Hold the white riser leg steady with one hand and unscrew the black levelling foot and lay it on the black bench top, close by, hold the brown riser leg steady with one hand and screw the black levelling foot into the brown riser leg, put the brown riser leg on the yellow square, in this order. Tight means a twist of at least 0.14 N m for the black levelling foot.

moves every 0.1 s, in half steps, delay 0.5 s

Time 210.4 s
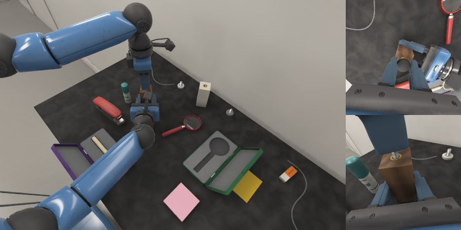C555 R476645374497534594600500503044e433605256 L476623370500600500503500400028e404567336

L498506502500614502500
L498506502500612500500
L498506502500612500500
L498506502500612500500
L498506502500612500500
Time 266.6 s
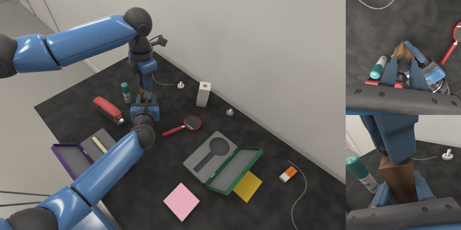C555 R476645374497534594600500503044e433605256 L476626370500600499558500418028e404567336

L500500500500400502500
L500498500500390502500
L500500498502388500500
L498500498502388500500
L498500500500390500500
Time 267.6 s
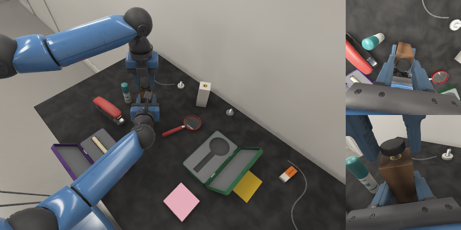C555 R476645374497534594600500503044e433605256 L476626370500600500599500514038e404567336

L500500500500390500500
L500498500500388500500
L500498500500388500500
L500500500500390500500
L500500500500390500500
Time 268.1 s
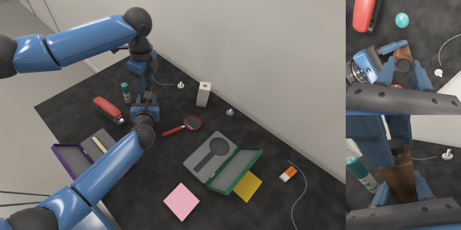C555 R476645374497534594600500503044e433605256 L476626370500600500536500593038e404567336

L500498500500388500500
L498498500500388500500
L498500500500390500500
L500500500500390500500
L500500500500388500500
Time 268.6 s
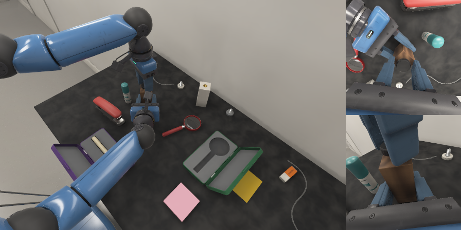C555 R476645374497534594600500503044e433605256 L476626370500600500436500577038e404567336

L500500500500388500500
L500500500500388500500
L500498500500390500500
L500498500500390500500
L500500500500388500500
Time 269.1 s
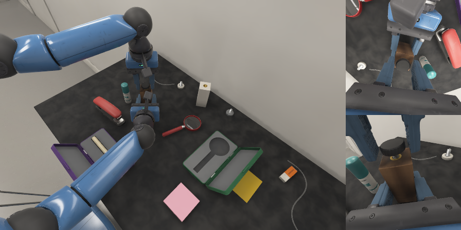C555 R476645374497534594600500503044e433605256 L476626370500600500402500482038e404567336

L500500500500388500500
L498500500500414500462
L498500500500460500500
L500500500500490500500
hold
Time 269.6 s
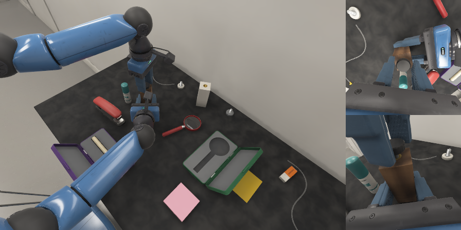C555 R476645374497534594600500503044e433605256 L476626370500600500467499406038e404567336

hold
hold
L500498500500526500500
L500498500500570500500
L500498500500600500500
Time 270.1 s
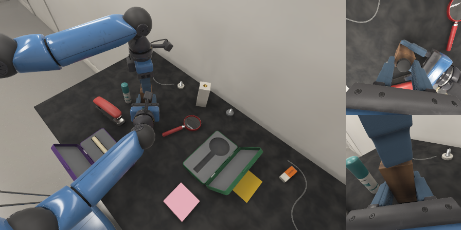C555 R476645374497534594600500503044e433605256 L476626370500600499527499404036e404567336

L500498498500610500500
L498500498500612500500
L498500500500612500500
L498498500500612500500
L500498500500612500500
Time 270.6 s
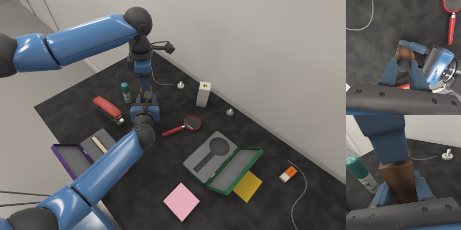C555 R476645374497534594600500503044e433605256 L476626370500600499503499400028e404567336

L500498500500610500500
L500498500500610500500
L500498500500612500500
L500498500500612500500
L500498500500612500500
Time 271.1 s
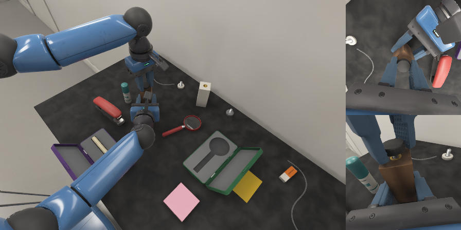C555 R476645374497534594600500503044e433605256 L476626370500600500414500449028e404567336

L498498500502612500500
L498498500502610500500
L500500500500610500500
L500498500500612500500
L500498500500612500500
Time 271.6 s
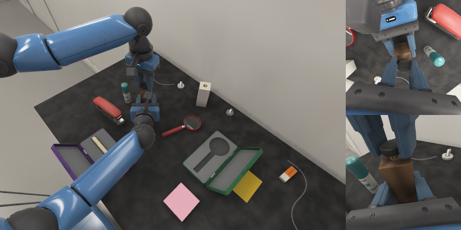C555 R476645374497534594600500503044e433605256 L476626370500600499413500550028e404567336

L500498498502610500500
L500498500502610500500
L498498500500612500500
L498498500500612500500
L500498500500612500500
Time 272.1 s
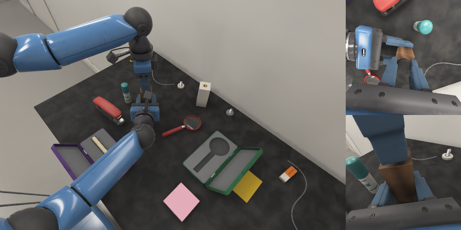C555 R476645374497534594600500503044e433605256 L476626370500600499501501600028e404567336

L500498500500610500500
L500498500500610500500
L500498500500612500500
L500498500500612500500
L498498500500610500500
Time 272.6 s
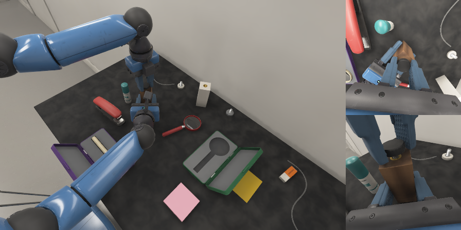C555 R476645374497534594600500503044e433605256 L476626370500600499588500548028e404567336

L498498500500586500500
L500498500500542500500
hold
hold
L500498498500500500515
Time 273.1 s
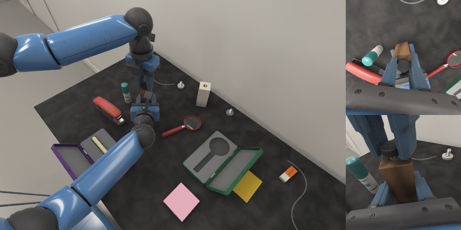C555 R476645374497534594600501503044e433605256 L476626370499600500585500447028e404566336

L500498500500500500510
hold
L498498500
hold
hold
L500500500500492500500
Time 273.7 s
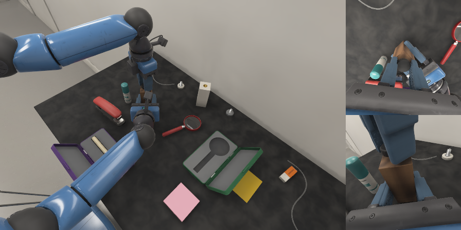C555 R476645374497534594600500503044e433605256 L476626370500600499558500418028e404567336

L500500498500452500500
L500500498500412500500
L500500500500394500500
L500500500502390500500
L500500500502388500500
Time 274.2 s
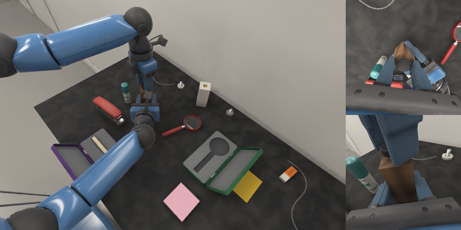C555 R476645374497534594600500503044e433605256 L476626370499600500558500419038e404567336

L500500500500388500500
L500498500500388500500
L500498500500390500500
L498500500500390500500
L498500500500388500500
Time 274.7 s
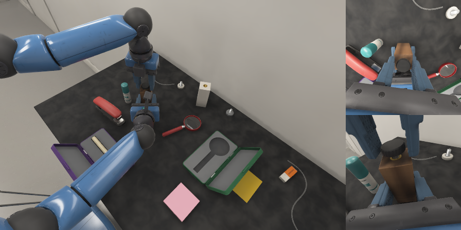C555 R476645374497534594600500503044e433605256 L476626370500600500600500492038e404567336

L500498500500388500500
L500498500500388500500
L500500498500390500500
L500500498500390500500
L500500500500388500500
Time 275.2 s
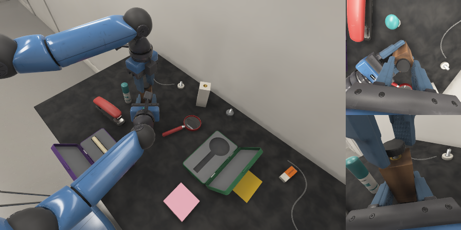C555 R476645374497534594600500503044e433605256 L476626370500600500555500583038e404567336

L500498500500388500500
L500498500500388500500
L500500500500388500500
L500500500500390500500
L498500500500390500500
